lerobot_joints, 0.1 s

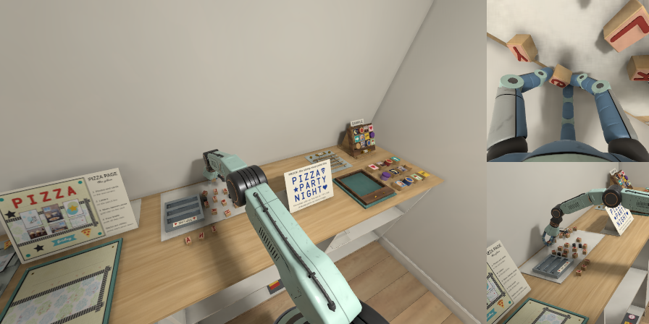R joints -6 69 41 0 41 -90, 784 91 42, 40 5 -91, -11 99 1, 20, tips 0 -34 146, 8 5 146, -8 5 146. Torso joints 311. Base. Camera 49 177 736, 73 -30 -62, -38 -93 0
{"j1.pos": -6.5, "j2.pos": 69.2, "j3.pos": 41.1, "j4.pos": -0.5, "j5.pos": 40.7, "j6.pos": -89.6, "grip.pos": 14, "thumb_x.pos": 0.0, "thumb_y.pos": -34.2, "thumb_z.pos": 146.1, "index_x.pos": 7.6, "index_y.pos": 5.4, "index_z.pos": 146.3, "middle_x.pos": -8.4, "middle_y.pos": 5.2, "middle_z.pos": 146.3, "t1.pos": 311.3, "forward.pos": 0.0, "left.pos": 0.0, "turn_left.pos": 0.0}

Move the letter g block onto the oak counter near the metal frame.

{"j1.pos": -6.6, "j2.pos": 66.9, "j3.pos": 42.3, "j4.pos": -0.6, "j5.pos": 41.9, "j6.pos": -89.4, "grip.pos": 3, "thumb_x.pos": 0.0, "thumb_y.pos": -24.9, "thumb_z.pos": 143.3, "index_x.pos": 5.3, "index_y.pos": -1.0, "index_z.pos": 143.7, "middle_x.pos": -7.0, "middle_y.pos": 0.0, "middle_z.pos": 144.4, "t1.pos": 311.3, "forward.pos": 0.0, "left.pos": 0.0, "turn_left.pos": 0.0}
